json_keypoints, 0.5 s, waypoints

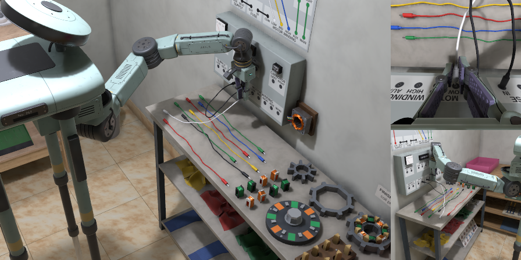R 816 -55 167, 12 0 -99, -2 100 0, 10. Base. Camera -186 -1264 1223, 42 66 -62, 85 -53 1
{"arm": {"points": [800.9, -54.5, 286.3, 815.8, -69.8, 167.3, 815.3, -39.6, 167.1]}, "base": [0.0, 0.0, 0.000]}

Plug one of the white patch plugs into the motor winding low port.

{"arm": {"points": [798.6, -53.8, 285.8, 831.4, -64.1, 170.4, 831.0, -43.7, 170.3]}, "base": [-0.6, 0.0, 0.000]}
